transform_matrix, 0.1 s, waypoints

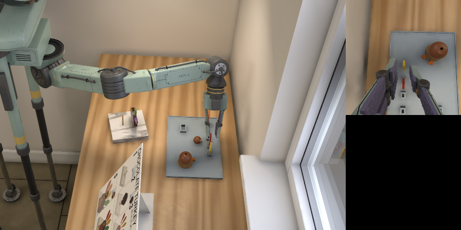R 862 -229 122, 1 -42 -91, -100 -3 0, 22. Base. Camera 669 -1458 1377, 2 72 -69, 100 1 5
matrix: 0.022 -1.000 0.012 0.862 -0.908 -0.025 -0.419 -0.229 0.419 -0.002 -0.908 0.122; gripper: 0.022
base: 0.000 0.000 0.000

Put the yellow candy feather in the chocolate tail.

matrix: 0.025 -1.000 0.014 0.861 -0.908 -0.028 -0.417 -0.229 0.417 -0.002 -0.909 0.121
